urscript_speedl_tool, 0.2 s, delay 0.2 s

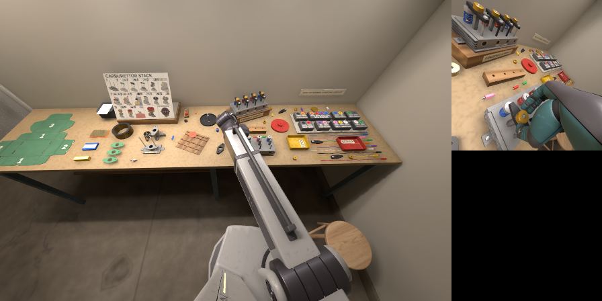R 87 702 591, -1 100 -1, 88 2 47, 27, tips 14 25 122, 24 67 123, 6 68 122, -8 29 65, -17 32 57. Base. Camera 1678, 0 82 58, 100 0 0

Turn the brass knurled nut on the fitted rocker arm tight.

speedl(in_tool([0.002, -0.002, -0.003, 0.02, -0.02, -1.95]), a=5)
rq_move(179)
set_thumb([0.000, 0.000, 0.000])
set_index([0.000, 0.000, 0.000])
set_middle([0.005, 0.004, 0.000])
set_ring([-0.001, 0.001, -0.001])
set_little([-0.002, -0.001, 0.004])
set_base([0.000, 0.000, 0.00])
